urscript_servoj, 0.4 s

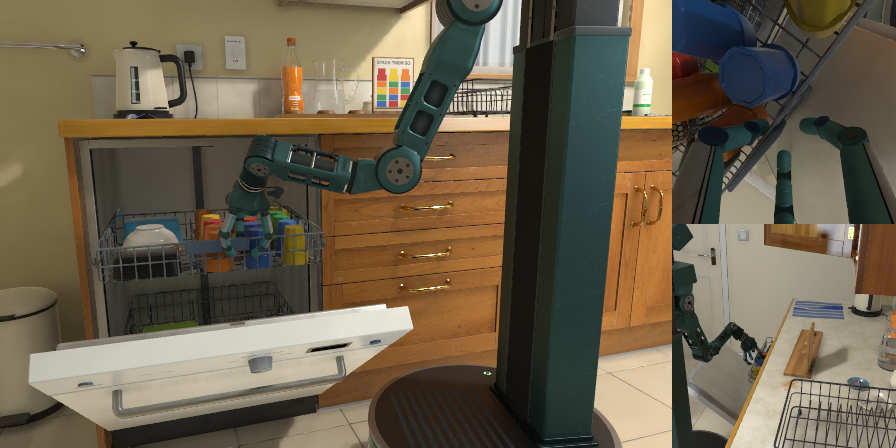R joints 3 17 87 -47 -79 -108, 533 -132 625, 17 -18 -97, -26 94 -22, 42, tips 0 -29 152, 26 15 153, -26 15 152. Torso joints 485. Base. Camera 440 983 890, -10 -98 -19, -99 11 -1
servoj([0.0591, 0.2967, 1.5190, -0.8288, -1.3852, -1.8920])
rq_move(182)
set_thumb([0.000, -0.029, 0.152])
set_index([0.026, 0.015, 0.153])
set_middle([-0.026, 0.015, 0.152])
set_torso([0.485])
set_base([0.000, 0.000, 0.0000])

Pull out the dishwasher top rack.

servoj([-0.2072, 0.2796, 1.5760, -0.8576, -1.6486, -1.7683])
rq_move(188)
set_thumb([0.000, -0.024, 0.151])
set_base([0.000, 0.000, -0.0006])
